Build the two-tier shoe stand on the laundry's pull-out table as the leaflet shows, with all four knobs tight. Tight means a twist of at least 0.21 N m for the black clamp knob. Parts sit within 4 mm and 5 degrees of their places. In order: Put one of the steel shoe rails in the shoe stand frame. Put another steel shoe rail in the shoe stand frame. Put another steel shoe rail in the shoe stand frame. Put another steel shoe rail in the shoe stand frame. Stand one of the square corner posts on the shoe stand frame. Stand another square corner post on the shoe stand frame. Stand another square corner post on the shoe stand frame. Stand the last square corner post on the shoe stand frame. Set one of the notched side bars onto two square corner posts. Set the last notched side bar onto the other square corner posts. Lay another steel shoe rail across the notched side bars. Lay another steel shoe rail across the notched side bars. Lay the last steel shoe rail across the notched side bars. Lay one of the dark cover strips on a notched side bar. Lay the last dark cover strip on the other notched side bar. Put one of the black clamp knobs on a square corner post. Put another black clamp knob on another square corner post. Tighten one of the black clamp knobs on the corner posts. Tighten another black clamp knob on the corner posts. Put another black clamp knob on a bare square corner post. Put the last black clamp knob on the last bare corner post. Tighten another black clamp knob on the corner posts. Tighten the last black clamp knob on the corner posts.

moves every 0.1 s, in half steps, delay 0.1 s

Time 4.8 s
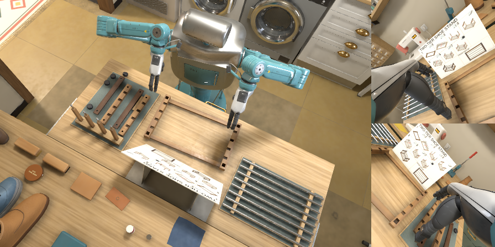C565 R482764430500600500474500403096t515488623i521606624m504606625e423736480 L562745377500600500526500596096t515512623i521394624m504394625e630733418

hold
R500496500 L500496500
R501488503e501498492 L501488503e496500492
R501476503e502492488 L500476504e493496491
R501466503e503484493 L500464504e492486493
R501458503e504476495 L501456503498500499500e489478496
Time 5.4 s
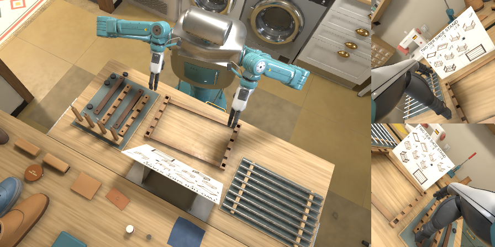C565 R482760431500600500474500403096t515488623i521606624m504606625e423735479 L562741378500600500526500596096t515512623i521394624m504394625e629732417

R499450502497500501500e506470496 L501448503e487470500
R499446502e507466498 L499446502e486464503
R500448500e508464501 L500448500e488464504
R502454501e507464503 L500454500e490464505
R500456500e505464504 L500458500e493464506
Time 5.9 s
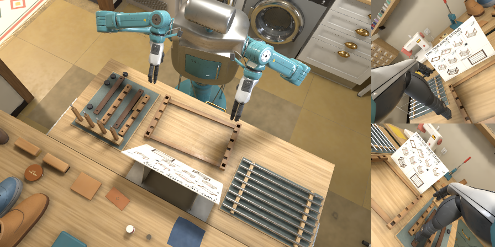C565 R482746431500600499474499403096t515488623i521606624m504606625e425725479 L563726378500600499526501596096t515512623i521394624m504394625e625722417

R500456500e504464506 L500456500e493464506
R500452500e507462505 L498452499e491462507
R500456500e507464505 L498456499e493462508
R500458500e505466504 L500458500e493464508
R500460500e505466504 L501460498e493466506
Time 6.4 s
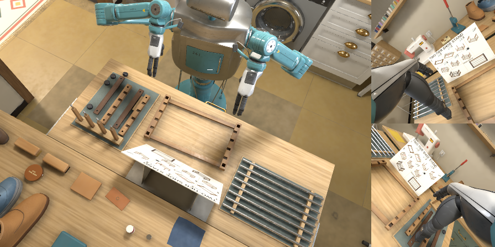C565 R482734431500600499474499403096t515488623i521606624m504606625e426716480 L562715378500600499526501596096t515512623i521394624m504394625e623712419

R500458500e505464504 L500458500e493464506
R501454498e507462505 L501456498e493462508
R499458497e506466502 L501458498e492466505
R499460497e506468502 L499458497e492466505
R498460499e506466502 L498460499e492466505
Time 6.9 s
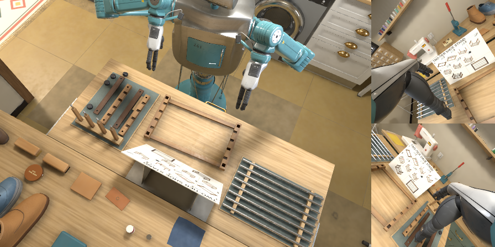C565 R482724431500600499474499403096t515488623i521606624m504606625e428708481 L563704378500600499526501596096t515512623i521394624m504394625e621704421

R500460500e506466502 L500460500e493466506
R500460500e506468500 L500462500e492466505
R501462498503500499500e507470498 L499462497e490470503
R501464498e505472498 L499464497502500501500e489470502
R499468497e505476498 L499470497e491474501
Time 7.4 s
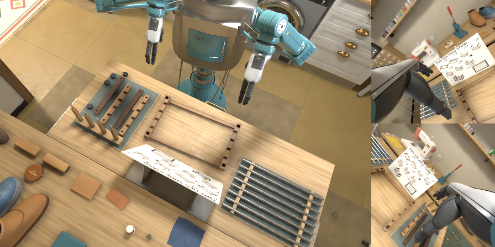C565 R482712431500600500474500403096t515488623i521606624m504606625e429698481 L562693378500600500526500596096t515512623i521394624m504394625e618694422

R499476497e503484497 L499478497e492484499
Re503496493 Le493494497
hold
hold
hold
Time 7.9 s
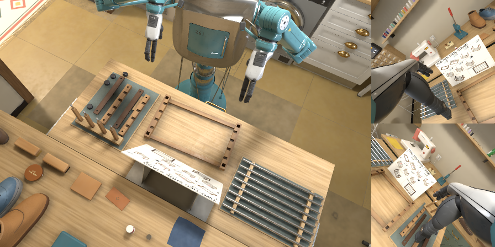C565 R482710430500600500474500403096t515488623i521606624m504606625e430697480 L562691377500600500526500596096t515512623i521394624m504394625e617692422

hold
hold
hold
B499506496
B498517490
B497529482
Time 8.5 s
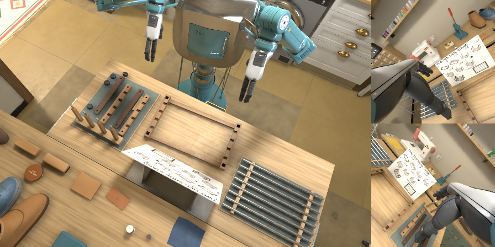C565 R482709430500600500473500404096t515488623i521606624m504606625e431697480 L562690377500600500527500596096t515512623i521394624m504394625e617692421

B495540476
B494549471
B494556466
L503500499 B494560463
B494563462
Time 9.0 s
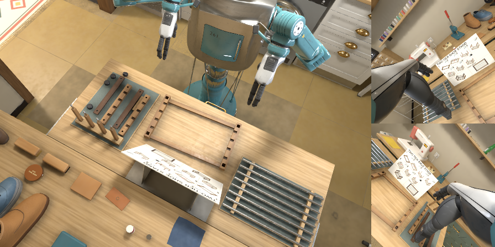C565 R496709434500600500464500407096t515488623i521606624m504606625e450697488 L571690373500600500536500593096t515512623i521394624m504394625e630692411

B494563462
B494561462
B495556465
B495549469
B496541475
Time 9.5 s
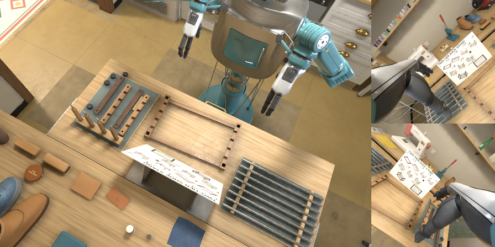C565 R518709435500600500451500413096t515488623i521606624m504606625e480697496 L583690364500600500549500587096t515512623i521394624m504394625e647692394

B496531481
B498520488
B499509494
hold
hold
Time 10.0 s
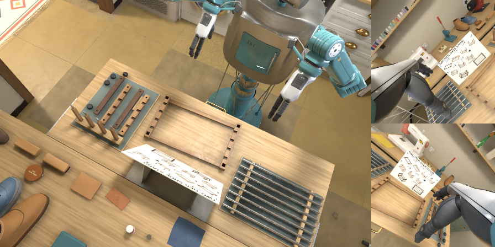C565 R528709434500600500446500416096t515488623i521606624m504606625e493697498 L588690359500600500555500584096t515512623i521394624m504394625e653692385

hold
hold
hold
hold
hold
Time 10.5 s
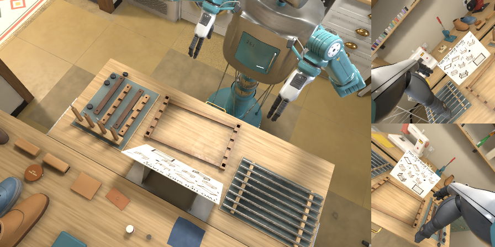C565 R527709435500600500446500416096t515488623i521606624m504606625e493697498 L587690360500600500555500584096t515512623i521394624m504394625e653692385

R482506497500490500500e492504522 L508522495497500501500t500496501i500505501m500505500e524506494
R463512495500480500500e484512543 L520548486t500490501i500510501m500511500e555516489
R445518494500470500500e478528552 L531572480497498503500t500489501i500513501m500512500e574534485
R434522492500464500500e480538548 L536586477494496504500t500487500i500512500m500512500e572548484
R428526492500462500500 L540596474494498504500t500488500i500511500m500512500
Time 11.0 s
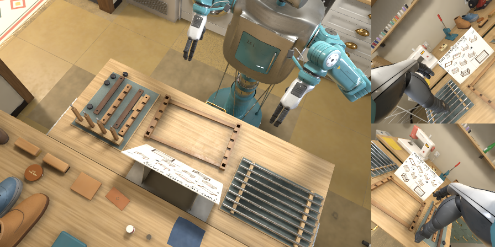C565 R519712434500600500460500408096t515488623i521606624m504606625e490699505 L592701356498600497554503584080t515501624i521407626m504405625e662696384

R428526492498460499500 L542596473495498502500t500488500i500511500m500512500
R428524492498460499500 L542596473495498502500t500488500i500511500m500512500
R428524492499460502500 L541596475494498504500t500489500i500511500m500512500
R429524490499462502500 L541598475494498504500t500490500i500512500m500512500
R431526491500462500500 L542598473494496504500t500491500i500513500m500512500
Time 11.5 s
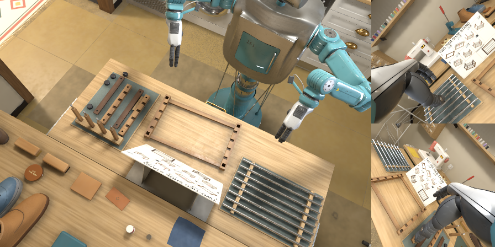C565 R500719432500600500495500400096t515488623i521606624m504606625e487709514 L603727349495600491552510585043t515483625i521425626m504425625e681712382

R428526492500460500500 L540596474494496504500t500490500i500506500m500505500
R428524492499460502500 L540596474495498502500t500495500i500505500m500505500
R429524490499460502500 L540598474495498502500t500494498i500507498m500504499
R431524491499460502500 L542598473494498504500t500499500i500502500m500502500
R433524492499462502500 L542596473494498504500t500496499i500503499m500501499
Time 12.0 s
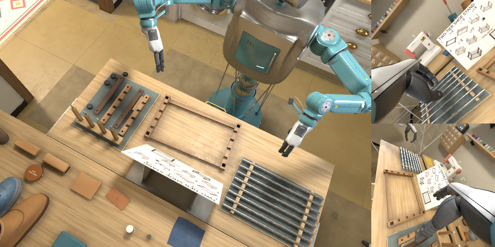C565 R479726429501600500534499406096t515488623i521606624m504606625e487714508 L614755342492599486549516586020t515472624i521438625m504436625e699725390

R436522493501466503500 L541596475494498504500t501487497i500507498m500504499
R451516494501474503500 L541598475494496504500t500500501i500499500m499500500
R468510494499482502500 L541598475492496504500t500495499i500502500m500502500
R484506498499490502500 L541598475492498504500t499506502i500494502m500498501
R494502500 L540596474494498504500i500496501
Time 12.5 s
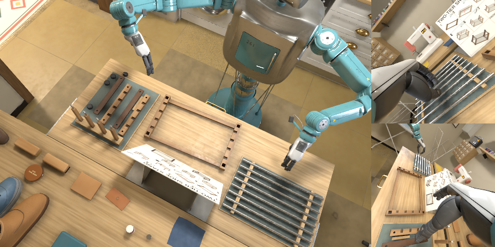C565 R469729428501600499553499415096t515488623i521606624m504606625e489712499 L624778335490597480546522586012t516466623i521440625m504437625e707730395

L537590475495498502500
L534580479495498502500t500502500
L525558484495498502500e501510503
L517540489
L508528495
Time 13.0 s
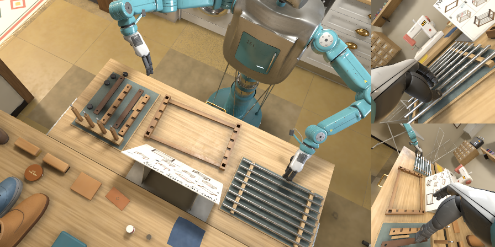C565 R468730428500600500553500415096t515488623i521606624m504606625e490711498 L632798330488596476545527585020t515471624i521436626m504436625e709735398

L503526499
L500516500
L500506500
hold
hold
L495516496
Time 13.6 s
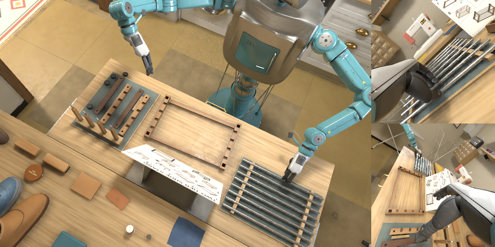C565 R468730428500600500553500415096t515488623i521606624m504606625e490712498 L633802329488596476544527585020t515471624i521436626m504436625e708737397

L492532493499498502500
L493538491
L495530492t500497500i500503500m500503500
L495518496t500495500i500506500m500505500
L499506497m500505500
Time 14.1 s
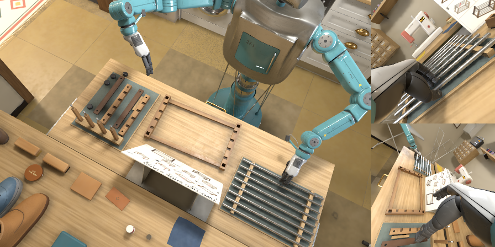C565 R468730428500600500553500415096t515488623i521606624m504606625e490712498 L631810328487596475543528586017t515469624i521437626m504437625e705741396

Lt500496500i500506500m500505500
Lt500496500i500506500m500505500
Lt500500499i500502500m500501500
Lt501495498i500504498m500502498
Lt501490497i499507497m500503498
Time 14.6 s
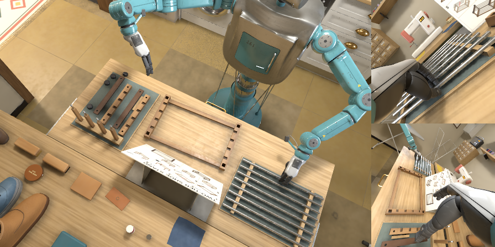C565 R468730428500600500553500415096t515488623i521606624m504606625e490712498 L631810327487596475543528586010t515466624i521442626m504442626e705741396

L501490503t501487496i499509496m500504498
L501472503
L500458500i500509497m501505498
L501456498
L486464510
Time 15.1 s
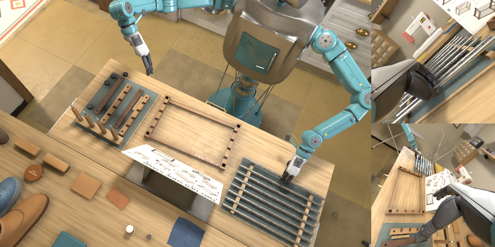C565 R468729428500600500553500415096t515488623i521606624m504606625e490712498 L631804328487596475543528586007t515465624i521443626m504442625e706738397

L463478529
L440488546
L425490557499498497500
L418490565e458526482
L415492566500498500500e450524479
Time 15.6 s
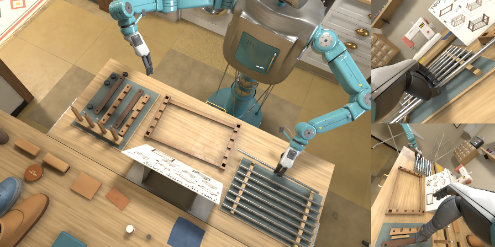C565 R468730428500600500553500415096t515488623i521606624m504606625e490712498 L620799336488596475543528586007t515465624i522443626m505442625e703741395

L415492566500498500500
L415494566501498498500
L415496566
L415498566501498498500
L415500566498498499500e414534491
